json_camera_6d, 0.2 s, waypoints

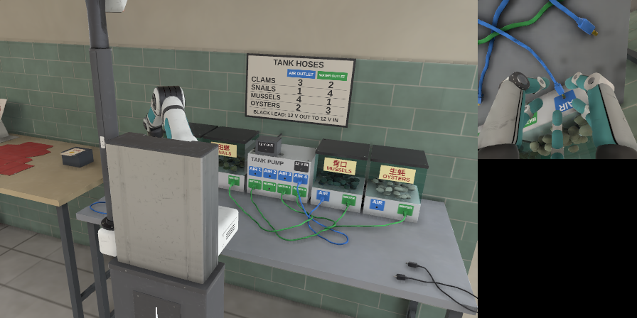R -363 40 1821, 8 80 59, 23 -59 77, 54, tips 0 -34 147, 32 -10 146, 20 28 146, -22 30 147, -32 -11 147. Base. Camera 751, 2 -94 -34
{"arm": {"position": [-0.363, 0.040, 1.821], "rotation": [-0.969, -0.074, 0.234, 0.232, -0.593, 0.771], "gripper": 0.054, "thumb": [0.000, -0.034, 0.147], "index": [0.032, -0.010, 0.146], "middle": [0.020, 0.028, 0.146], "ring": [-0.022, 0.030, 0.147], "little": [-0.032, -0.011, 0.147]}, "base": [0.000, 0.000, 0.000]}

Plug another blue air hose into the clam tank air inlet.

{"arm": {"position": [-0.365, 0.036, 1.818], "rotation": [-0.970, -0.075, 0.231, 0.231, -0.575, 0.785], "gripper": 0.053, "thumb": [0.000, -0.034, 0.146], "index": [0.032, -0.010, 0.146], "middle": [0.021, 0.027, 0.146], "ring": [-0.020, 0.028, 0.147], "little": [-0.032, -0.011, 0.147]}, "base": [0.000, 0.000, 0.000]}
